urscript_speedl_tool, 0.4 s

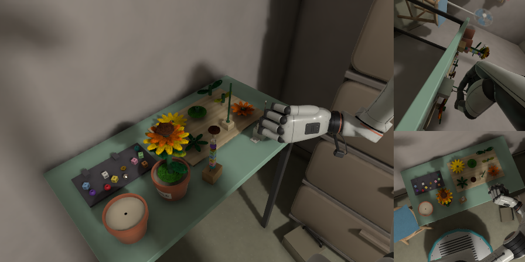R 197 544 662, -61 23 76, -79 -12 -60, 0, tips 22 60 152, 27 74 155, 9 62 98, -14 58 87, -30 56 79. Base. Camera 1368, -1 67 74, 100 2 0

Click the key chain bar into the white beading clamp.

speedl(in_tool([0.015, -0.001, 0.003, 0.00, 0.00, 0.00]), a=5)
rq_move(255)
set_thumb([0.000, 0.000, 0.000])
set_index([0.000, 0.003, 0.001])
set_middle([0.000, -0.001, 0.003])
set_ring([0.000, 0.000, 0.003])
set_little([0.000, 0.000, 0.000])
set_base([0.000, 0.000, 0.000])
